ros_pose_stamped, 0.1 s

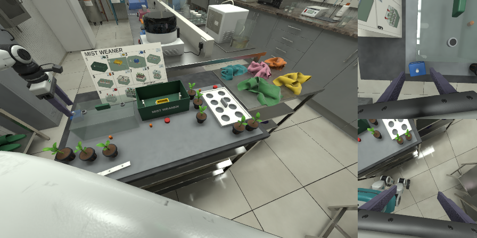R 272 -346 434, 0 0 -100, 0 -100 0, 128. L 389 666 93, 0 0 -100, -72 -70 0, 77. Base. Head 16 52. Camera 142 21 529, 60 17 -78, 28 -96 0
right_pose: {position: {x: 0.2724, y: -0.3463, z: 0.4338}, orientation: {x: -1.000, y: 0.001, z: 0.000, w: 0.000}}
right_gripper: {position: 0.1280}
left_pose: {position: {x: 0.3894, y: 0.6655, z: 0.0932}, orientation: {x: -0.921, y: 0.389, z: 0.000, w: 0.001}}
left_gripper: {position: 0.0773}
base: {forward: 0.0000, left: 0.0000, turn_left: 0.000}
head: {pan: 0.280, tilt: 0.899}

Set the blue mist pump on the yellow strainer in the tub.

right_pose: {position: {x: 0.2724, y: -0.3462, z: 0.4341}, orientation: {x: -1.000, y: 0.001, z: 0.000, w: 0.000}}
left_pose: {position: {x: 0.3894, y: 0.6655, z: 0.0647}, orientation: {x: -0.923, y: 0.386, z: -0.002, w: 0.002}}
base: {forward: 0.0000, left: -0.0001, turn_left: 0.000}
head: {pan: 0.277, tilt: 0.898}
